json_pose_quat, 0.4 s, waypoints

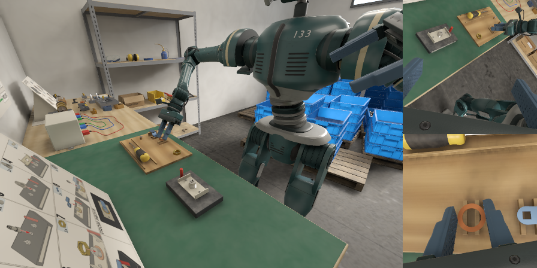R 396 -360 43, 62 11 -78, 16 -99 0, 33. L 284 230 350, 34 -77 -55, -75 -57 34, 110. Base. Camera 716 337 388, -56 -72 -42, -78 63 -3
{"right": {"position": [0.396, -0.360, 0.043], "rotation": [0.029, -0.940, -0.078, -0.331], "gripper": 0.033}, "left": {"position": [0.284, 0.230, 0.350], "rotation": [0.336, 0.821, -0.317, 0.336], "gripper": 0.110}, "base": [0.000, 0.000, 0.000]}

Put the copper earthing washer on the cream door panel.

{"right": {"position": [0.412, -0.303, 0.084], "rotation": [0.046, -0.934, -0.131, -0.328], "gripper": 0.000}}
